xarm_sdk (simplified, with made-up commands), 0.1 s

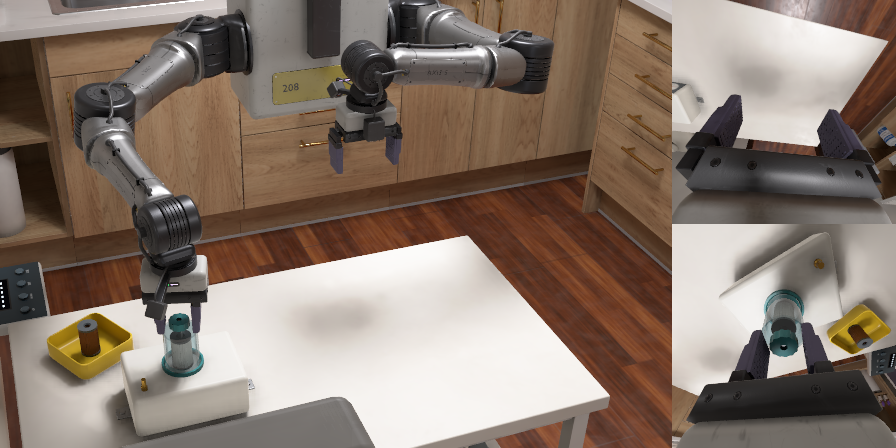R 656 -429 162, 0 0 -100, -27 -96 0, 42. L 447 -44 269, 0 0 -100, 0 100 0, 94. Camera 1834 -619 1064, -80 30 -53, 35 94 1
right.set_servo_cartesian([656.1, -429.3, 161.7, -179.9, 0.1, -15.6])
right.set_gripper_position(379)
left.set_servo_cartesian([446.7, -44.1, 269.4, -180.0, 0.0, -179.9])
left.set_gripper_position(850)

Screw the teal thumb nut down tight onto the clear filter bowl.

right.set_servo_cartesian([656.0, -429.3, 160.7, -179.9, -0.4, -16.1])
right.set_gripper_position(207)
left.set_servo_cartesian([446.6, -44.1, 269.2, -180.0, 0.0, -179.9])
